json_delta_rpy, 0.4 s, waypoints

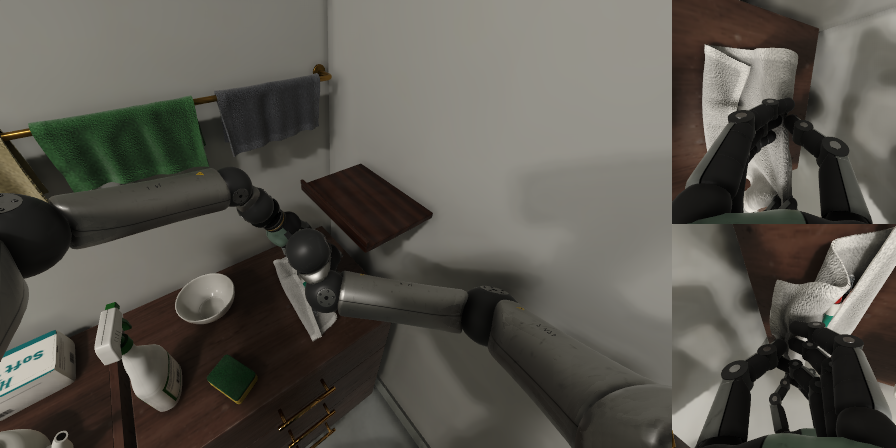R 582 -52 155, 50 -19 -84, -39 82 -42, 0, tips 0 -6 145, 23 15 144, 0 12 149, -23 -6 143. L 699 10 139, 34 -36 -87, 38 -79 48, 1, tips 0 9 146, 23 2 145, 0 -10 149, -23 -16 145. Base. Head -8 42. Camera 139 -11 706, 73 -10 -67, -14 -99 0

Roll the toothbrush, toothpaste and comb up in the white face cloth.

{"right": {"position": {"x": -1.6, "y": 0.8, "z": 10.6}, "rotation": {"roll": 1.7, "pitch": -1.5, "yaw": 1.1}, "thumb": {"thumb_x": 0.0, "thumb_y": 13.2, "thumb_z": -7.0}, "index": {"index_x": 0.0, "index_y": 0.1, "index_z": 0.3}, "middle": {"middle_x": 0.0, "middle_y": -16.0, "middle_z": -5.5}, "ring": {"ring_x": 0.0, "ring_y": 0.4, "ring_z": -0.1}}, "left": {"position": {"x": -0.6, "y": 0.7, "z": 11.5}, "grip": 0.00, "thumb": {"thumb_x": 0.0, "thumb_y": -9.6, "thumb_z": -4.2}, "index": {"index_x": 0.0, "index_y": -0.4, "index_z": 0.3}, "middle": {"middle_x": 0.0, "middle_y": 10.6, "middle_z": -3.8}, "ring": {"ring_x": 0.0, "ring_y": 0.2, "ring_z": 0.0}}}
